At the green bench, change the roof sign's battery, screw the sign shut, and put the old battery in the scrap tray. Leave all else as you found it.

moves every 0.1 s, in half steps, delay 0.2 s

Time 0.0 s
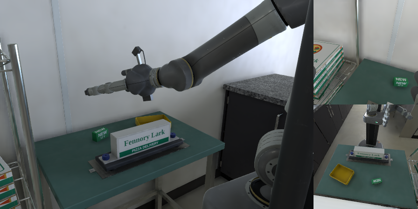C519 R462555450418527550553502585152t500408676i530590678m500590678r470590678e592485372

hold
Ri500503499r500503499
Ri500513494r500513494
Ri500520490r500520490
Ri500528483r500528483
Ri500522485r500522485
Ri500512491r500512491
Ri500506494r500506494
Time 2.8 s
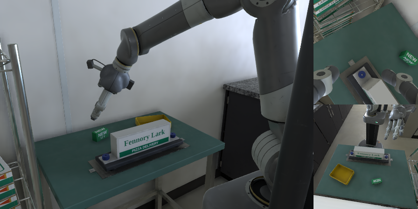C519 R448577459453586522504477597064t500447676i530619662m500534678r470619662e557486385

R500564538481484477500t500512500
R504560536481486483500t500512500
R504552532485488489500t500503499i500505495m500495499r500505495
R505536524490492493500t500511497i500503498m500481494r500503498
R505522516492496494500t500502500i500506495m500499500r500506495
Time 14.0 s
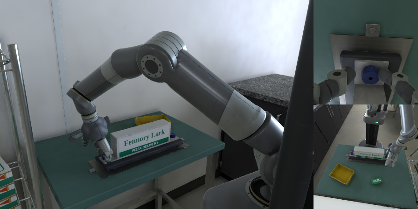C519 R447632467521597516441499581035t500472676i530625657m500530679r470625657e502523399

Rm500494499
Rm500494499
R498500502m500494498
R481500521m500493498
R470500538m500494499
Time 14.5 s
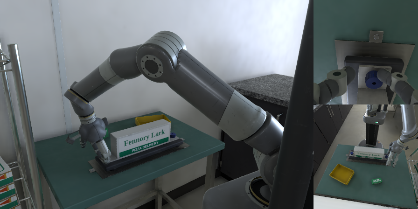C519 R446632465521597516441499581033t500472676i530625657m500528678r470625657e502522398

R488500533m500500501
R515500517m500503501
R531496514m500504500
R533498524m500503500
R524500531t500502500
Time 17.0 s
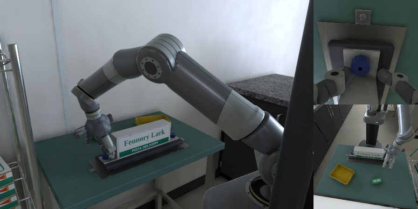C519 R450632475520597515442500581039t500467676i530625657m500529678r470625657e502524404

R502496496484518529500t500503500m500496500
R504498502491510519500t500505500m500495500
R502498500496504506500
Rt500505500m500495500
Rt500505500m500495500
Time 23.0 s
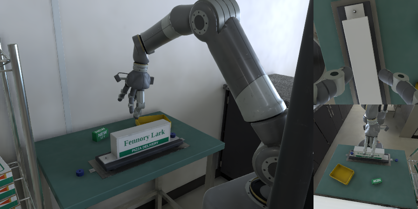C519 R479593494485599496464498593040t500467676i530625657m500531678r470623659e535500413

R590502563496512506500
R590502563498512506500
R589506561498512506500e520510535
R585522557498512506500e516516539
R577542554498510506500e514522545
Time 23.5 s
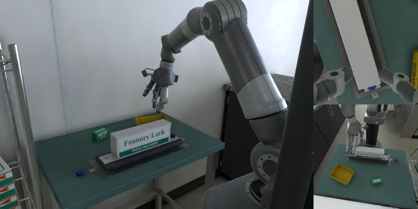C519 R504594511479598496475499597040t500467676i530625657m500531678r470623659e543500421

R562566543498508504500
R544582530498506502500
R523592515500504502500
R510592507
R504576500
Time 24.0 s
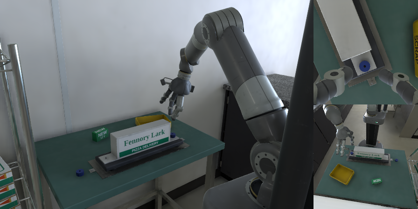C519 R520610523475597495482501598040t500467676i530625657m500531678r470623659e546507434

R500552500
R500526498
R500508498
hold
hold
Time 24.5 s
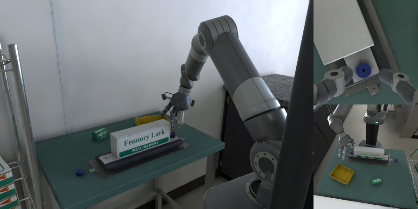C519 R521625523474596495483500598040t500467676i530625657m500531678r470623659e545512440

R498516496500502498500
R500532494
R500532496
R502524498t500504500m500495500r500502498
R502514498t500510500
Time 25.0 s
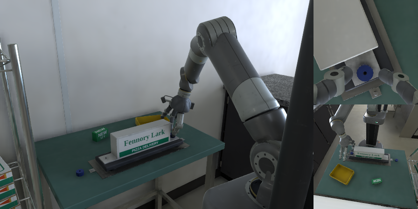C519 R521629523475597496483500599040t500467676i530625657m500531678r470623659e544513440

R500506500t500505500m500495500
Rt500505500m500495500
Rt500504500m500495500
Rt500503499m500495498
R500500500500498500500t500512496i500497502m500482493r500499500
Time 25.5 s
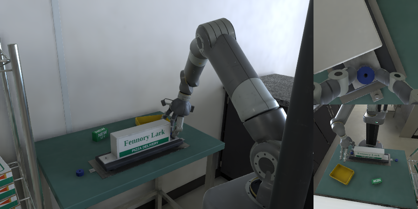C519 R521632522475597496483500599027t500474676i530625657m500524678r470622659e544514441

R500500502500484500500t500520492i500493506m500471487r500496503
R500500502500468500500t500522491i500493506m500468485r500493506
R500498502500462500500t500522491i500492506m500468485r500494505
R500498502500462500500i500492506r500495503
R498498502500462500500t500521492i500492506m500470487r500496503
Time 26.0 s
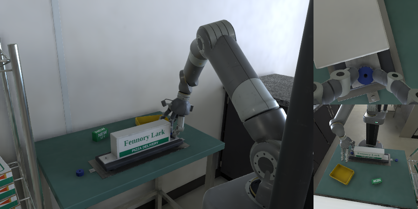C519 R521632523476597492468500595020t500477675i530618663m500520677r470614666e544515443

R498498502500462502500t500520492i500492505m500471487r500498502
R498498502500460502500i500492505m500472488
R498498502500464500500t500515495i500496503m500479492e497514512
R498498502500478500500t500505499i500502499m500493498r500500501
Rt500499500i500505497m500501500r500499501
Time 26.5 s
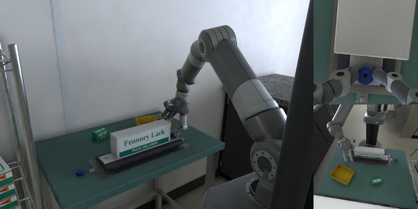C519 R521632523480597483436500577020t500477675i530606671m500520677r470608670e547519447

R500500500t500498500m500502500r500499501
R504500500502504500500t500497499m500503499
R522500501502516500500
R538498500500528500500m500501500
R522498497500520500500m500499500
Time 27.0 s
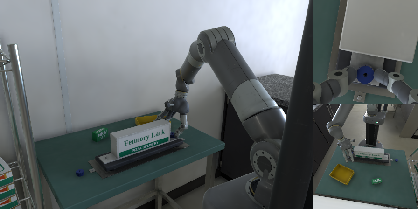C519 R521632523481597483433500574027t500474675i530611668m500524677r470607671e546520448

R491500490
R473502485m500496499
R471500480498500500500m500495499
R479500473
R483502475m500492498
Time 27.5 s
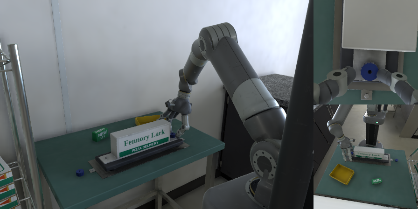C519 R522632522479597486442499581033t500472675i530611668m500528678r470607671e547517446

R474502501
R468500530m500493498
R486500531i500504497m500499500r500505497
R515500517i500509493m500504501r500511492
R531498514t500499501i500509493r500512491
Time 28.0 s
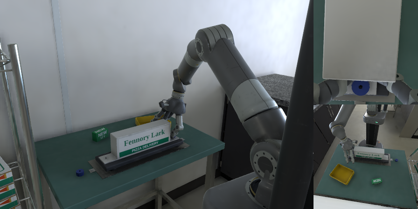C519 R515632522479597485442500581025t500472675i530611668m500521676r470607671e544518446

R535500522m500504501
R526500531t500503500
R517502527t500505499
R520502497t500506499
R526500467t500506499
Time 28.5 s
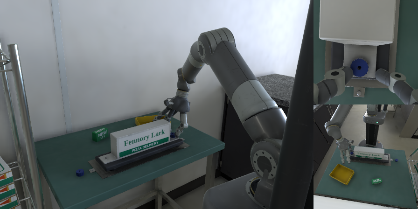C519 R522632527479597485442500581035t500467677i530620661m500526678r470619662e547521449

R510496465t500502499i500502498r500501499
R487498479i500503497r500503497
R471502486t500499500i500503497
R471502480r500505496
R479502473m500497500e483492483
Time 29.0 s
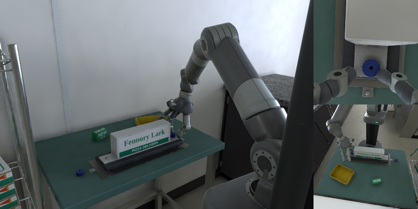C519 R524632522479597485442500582032t500473675i530622659m500528678r470619662e548517446

R485500479m500496500
R474500503r500503498
R468500532m500496499
R486502531i500501500m500499499
R515500517t500499500m500501500r500502498
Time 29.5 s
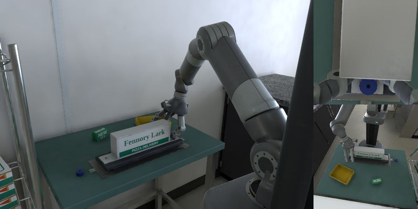C519 R517632520479597485442500581030t500472676i530623658m500526678r470622659e545516444

R533498514
R533500522
R524500531
R517500527t500505499
R522502497t500506499
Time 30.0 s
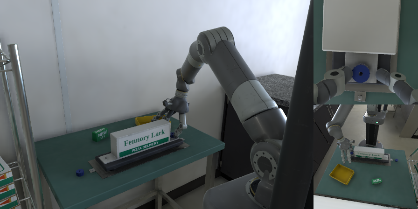C519 R521632525479597485442500581036t500467676i530624658m500526678r470624657e546520448

R526500467t500506499
R510496465t500503500
R487498481t500500501i500501499
R473502485t500499500
R473502479
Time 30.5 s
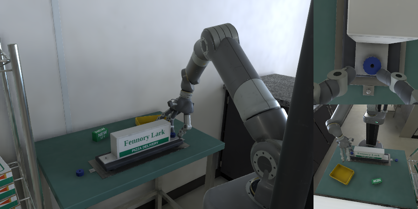C519 R525631523479597485442500582032t500473676i530624658m500528679r470624657e548518447

R481500475
R485500479m500496499
R474500503m500495499
R466500530
R486502533m500499500
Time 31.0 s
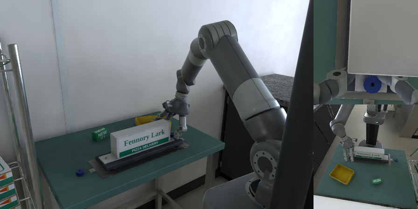C519 R519632518479597485442500581033t500471676i530625657m500528678r470624657e546515444

R515500519m500501500
R533498514
R533500522
R524500529
R517500527t500506499
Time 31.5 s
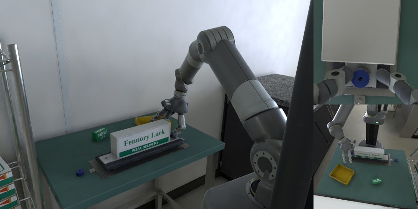C519 R520632524479597485442500581035t500467676i530625657m500526678r470624657e545520447

R522500497
R526500467t500507499e505470476
R510498465t500502500
R485498481
R473502485t500499500
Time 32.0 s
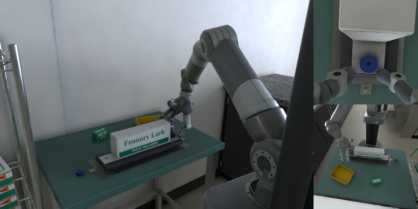C519 R526632523479597485442500582031t500472676i530625657m500526678r470624657e548519448

R473500479t500499500
R481500475m500497500
R487500475t500499500
R495500484m500495499
R500500494
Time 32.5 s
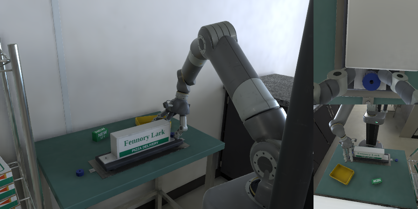C519 R520632519479597485442500581034t500472676i530625657m500529679r470624657e546516444

hold
Rm500495499
R498500502
R481500521
R468500536
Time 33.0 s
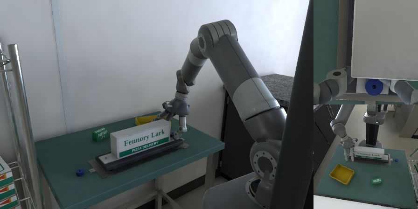C519 R520632517479597485442500581033t500471676i530625657m500527678r470624657e546515443

R486500531m500501500
R515500517
R531498516m500503500
R533498522
R524500529t500504499
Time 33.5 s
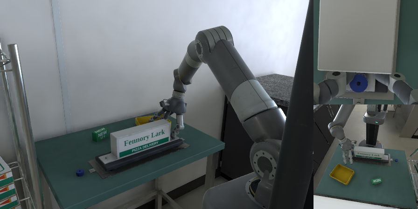C519 R518632523479597485442500581033t500469676i530625657m500525678r470624657e544520447

R515500527t500506499
R522500497
R526500467t500507498
R510498463t500503499
R485498479t500499500
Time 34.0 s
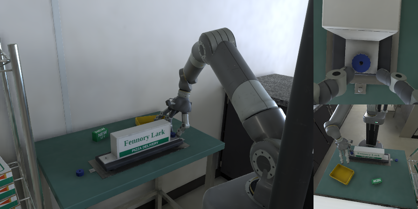C519 R525632526479597485442500581032t500471676i530625657m500527678r470624657e548521450

R471502486
R471500480m500498500
R481500475m500497500
R485500479m500496500
R474500503m500495499
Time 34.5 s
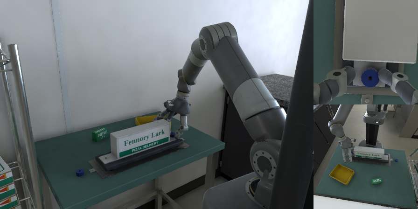C519 R521632520479597485442500581035t500472676i530625657m500529678r470624657e547517445

R466500530e479530517
R486502533m500499500
R515500519m500501500
R533496514
R535498520t500498500m500504500
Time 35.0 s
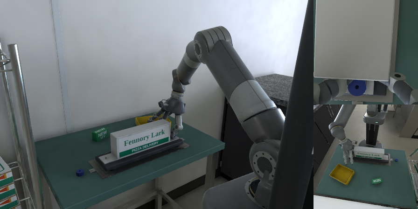C519 R516632523479597484442501581031t500471676i530625657m500525678r470624657e544520446

R531500524m500504500
R523500517502502498500t500501499m500503500
R501500490506514492500t500501499
R480498467509524485500
R480496471511528479500
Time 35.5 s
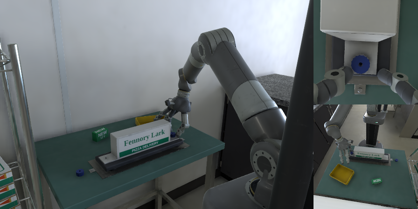C519 R524632527480597486444500583038t500468676i530625657m500529678r470624657e547521449

R491496488511530477500
R498498498509530479500
R496500498507528480500t500503500m500496500
R498500498505518486500t500504500m500495500
hold
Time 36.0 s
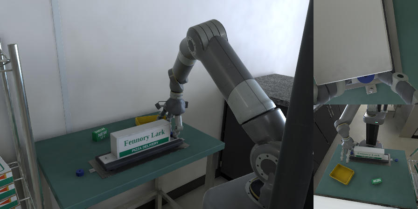C519 R521631523496600499469500595038t500468676i530625657m500530678r470624657e536515438

Rt500504500m500495500
Rt500504500m500495500
Rt500504500
R498500500500496500500t500501500m500499500
R500498500500484500500t500510497i500496503m500484494r500497503
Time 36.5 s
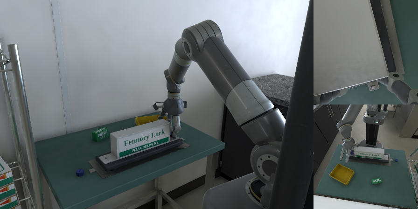C519 R521631522500600500474500596025t500474675i530625657m500523678r470624657e533516436

R500496500500470500500t500520492i500493506m500468485r500493506
R500494500500464500500t500526489i500493506m500461480r500493506
R500496500500462500500t500523490i500492506m500465483r500492506
R500498500500462500500i500492506m500467484r500492506
R500498500500462500500t500522491i500492506m500468485r500492506
